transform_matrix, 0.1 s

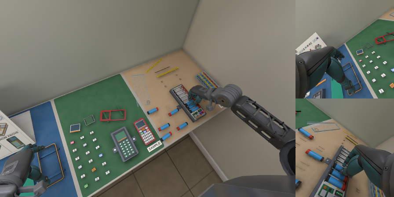R 335 -373 874, -1 1 -100, 100 0 -1, 1, tips 15 35 125, 16 58 126, 6 43 74, -10 40 66. L 367 312 980, 0 1 -100, -100 0 0, 96, tips 15 12 123, 21 -106 124, 4 -106 125, -13 -107 122. Base. Camera 184 50 1499, 39 -30 -87, -51 -86 7
right matrix: 0.002 1.000 -0.011 0.335 1.000 -0.002 0.005 -0.373 0.005 -0.011 -1.000 0.874; gripper: 0.001; thumb: 0.015 0.035 0.125; index: 0.016 0.058 0.126; middle: 0.006 0.043 0.074; ring: -0.010 0.040 0.066
left matrix: -0.001 -1.000 0.001 0.367 -1.000 0.001 0.006 0.312 -0.006 -0.001 -1.000 0.980; gripper: 0.096; thumb: 0.015 0.012 0.123; index: 0.021 -0.106 0.124; middle: 0.004 -0.106 0.125; ring: -0.013 -0.107 0.122
base: 0.000 0.000 0.000

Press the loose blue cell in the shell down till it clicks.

right matrix: 0.003 1.000 -0.002 0.336 1.000 -0.003 0.001 -0.374 0.001 -0.002 -1.000 0.870; thumb: 0.016 0.042 0.123; index: 0.017 0.052 0.124
left matrix: -0.001 -1.000 0.002 0.368 -1.000 0.001 0.006 0.312 -0.006 -0.002 -1.000 0.980
